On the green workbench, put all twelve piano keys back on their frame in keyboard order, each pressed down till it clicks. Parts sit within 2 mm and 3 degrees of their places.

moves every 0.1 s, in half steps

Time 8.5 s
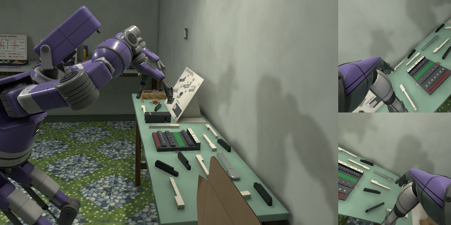C518 R488575514500600500600500497096t515488623i521606624m504606625r487607622e437555449 L479574611500600500400500503096t515512623i521394624m504394625r487393622e410568654

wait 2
Li501500500r500511501
Li502500500m501500500r500542494
Li502500500m502500500r502564467
Lr503552448
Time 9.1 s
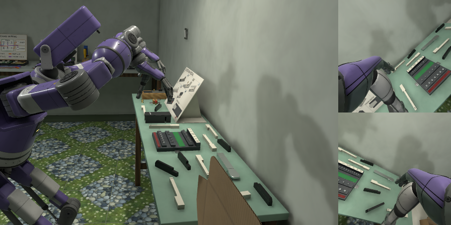C518 R488575514500600500600500497096t515488623i521606624m504606625r487607622e437555449 L479574611500600500400500503096t515512623i523395624m505394625r488436614e410568654

Lr502524455
Lr501503476
Lr500500492
Lr500499496
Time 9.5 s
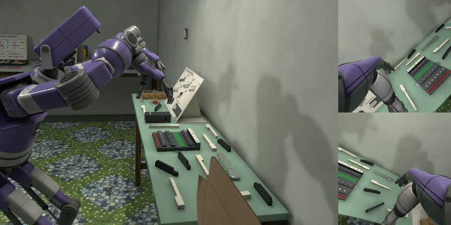C518 R488575514500600500600500497096t515488623i521606624m504606625r487607622e437555449 L479574611500600500400500502096t515512623i523394624m506394625r490460568e410568654

Lr500500498
Ri501500500r500489501
Ri502500500m501500500r500458494
Rm502500500r502436467
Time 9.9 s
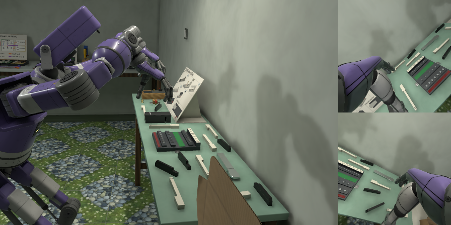C518 R488575514500600500600500497096t515488623i522605624m504606625r487578620e437555449 L479574611500600500400500503096t515512623i523394624m506394625r490460566e410568654

Rm502500500r503449447
Ri501500500r502477457
Rr501496479
Rr500499493
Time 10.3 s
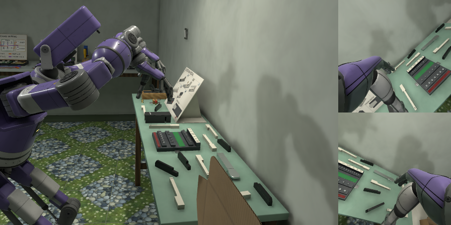C518 R488575514500600500600500497096t515488623i524605624m506606625r490540571e437555449 L479574611500600500400500503096t515512623i523394624m506394625r490460566e410568654

Rr500500495 Li501502501
Rr500501496 L499506508t500494501i501509501m500506500
L496514524t500489501i500514501m500512500
L492530552500498500500t500489501i500512500m500512500
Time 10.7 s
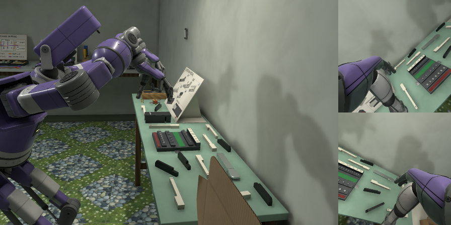C518 R488575514500600500600500497096t515488623i524605624m506606625r490540566e437555449 L479576614500600500400500502085t515504624i524406626m506402625r490460566e408569655

L487548581500494500500t500488500i500510500m500512500
L484564603500494500500t500487500i500511500m500512500
L481570613500494500500t500487500i500512500m500512500
L480572619500494500500t500487500i500511500m500512500
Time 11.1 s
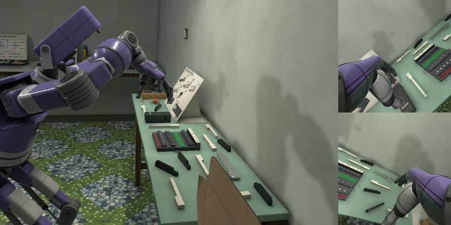C518 R488575514500600500600500498096t515488623i524605624m506606625r490540566e437555449 L475589636500600500400500498056t515489624i524420626m506417625r490460566e391574661

L482572617500494500500t500489500i500512500m500512500
L480572619500494500500t500490500i500511500m500512500
L481572616500494500500t500491500i500506500m500505500
L482572617502492499500t500498500i500503500m500505500e454502503
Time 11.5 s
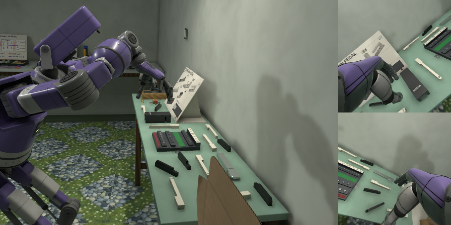C518 R488575514500600500600500498096t515488623i524605624m506606625r490540566e437555449 L471605661499600500400499494033t515477624i524431626m506429625r490460566e376574663

L482574620502492499500t500497500i500501500m500503500e470506500
L480572619500494500500i500503499m500502499
L481570616500494500500t501488497i499507498m500505498r500499498
L484568603502494499500t500499500i500501500m500501500r500499500
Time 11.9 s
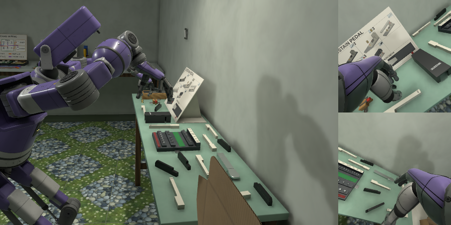C518 R488575514500600500600500498096t515488623i524605624m506606625r490540566e437555449 L467620686500600499401500489022t516471623i523436624m506433624r490460565e372575663

L488562583502494499500t500493499i500502500m500504500r500500499
L491562557t499504501i501496501m500498501r500500501
L495562529
L500552510r500500501
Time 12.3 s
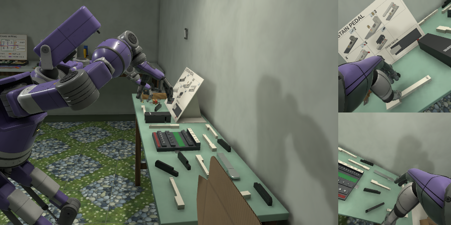C518 R488575514500600500600500497096t515488623i524605624m506606625r490540566e437555449 L465633697500600500401500487026t515473624i524433625m506432625r490459566e375576663

L501538502i500499500
L500522500
L499510498
hold
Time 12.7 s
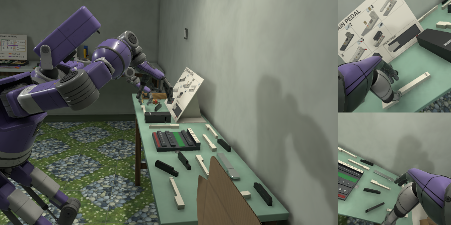C518 R488575514500600500600500497096t515488623i524605624m506606625r490540566e437555449 L465637697500600500401500487027t515474624i524432625m506432625r490460566e376577663

hold
L500500500
L498508501
L497518502
L497526502
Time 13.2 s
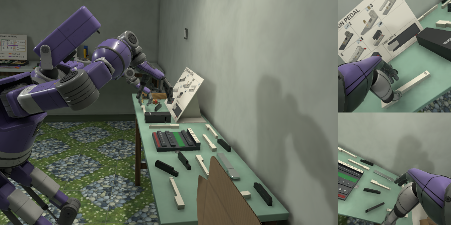C518 R488575514500600500600500497096t515488623i524605624m506606625r490540566e437555449 L465639697500600500401500487027t515474624i524432625m506432625r490460566e376577663

L498530501
L498528501
L500524500501498502500
L500516500
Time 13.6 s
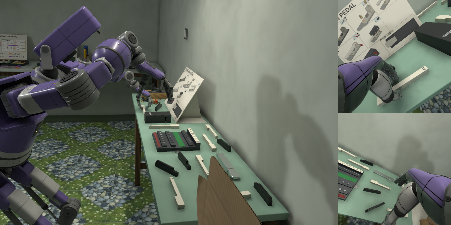C518 R488575514500600500600500498096t515488623i524605624m506606625r490540566e437555449 L464645697500600500401500486027t515474624i524432625m506432625r490460566e377578663

L502510499500500500500
hold
hold
hold
Lt500496500i500505500m500504500
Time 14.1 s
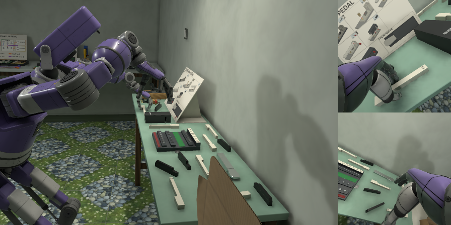C518 R488575514500600500600500497096t515488623i524605624m506606625r490540566e437555449 L464646697500600500401500486027t515474624i524432625m506432625r490460566e377578663

hold
Lt500496500i500505500m500505500
Lt500496500i500505500m500505500
Li500505500m500505500
